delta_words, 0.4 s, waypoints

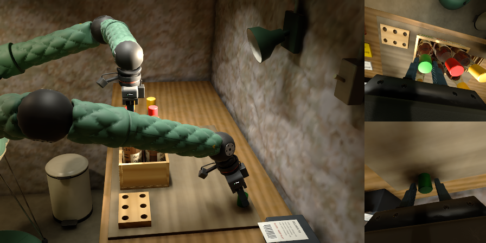R 212 714 941, 42 91 6, -15 0 99, 46. L -152 501 1052, 0 100 0, -14 0 99, 32. Camera 756, 1 43 90, 100 -3 0

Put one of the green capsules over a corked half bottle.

R right 0 L left 1 down 4 tipaway 0 close 2
